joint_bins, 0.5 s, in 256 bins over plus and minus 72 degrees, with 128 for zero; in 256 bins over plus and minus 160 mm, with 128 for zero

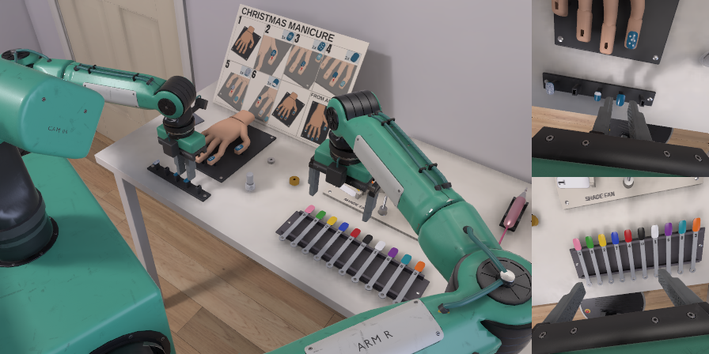R joints 97 20 -89 93 96 -93 57, 579 -16 142, 0 1 -100, 28 -96 -1, 110. L joints 80 75 -82 130 87 -90 70, 425 340 55, -1 0 -100, 26 -96 0, 23. Torso joints 474. Base. Camera 63 -448 793, 45 59 -67, 79 -61 0

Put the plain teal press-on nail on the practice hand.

128 128 128 128 128 128 128 255 128 128 124 128 126 131 128 53 127 128 128 128
